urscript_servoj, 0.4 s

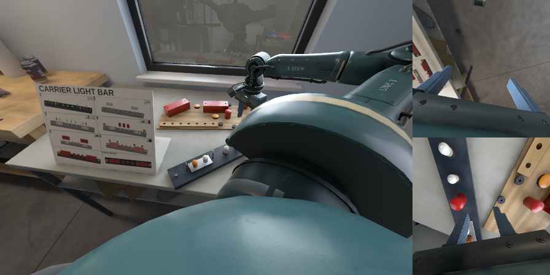R joints 67 116 -75 116 -84 81 -72, 241 -529 114, 0 0 -100, 96 -29 0, 48. L joints 124 42 -108 88 114 -97 44, 482 231 285, 0 0 -100, 0 100 0, 110. Torso joints 345. Base. Head -52 46. Camera 80 -63 474, 43 -55 -72, -78 -62 0
servoj([1.1683, 2.0176, -1.3079, 2.0281, -1.4605, 1.4059, -1.2534]) # right
rq_move(144) # right
servoj([2.1636, 0.7356, -1.8807, 1.5399, 1.9975, -1.6876, 0.7613]) # left
rq_move(0) # left
set_torso([0.345])
set_base([0.000, 0.000, 0.0000])
set_head([-0.8994, 0.8000])

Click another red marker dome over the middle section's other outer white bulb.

servoj([1.1342, 1.7206, -1.1949, 1.6264, -1.5157, 1.5051, -1.5061]) # right
set_base([0.000, 0.000, 0.0001])
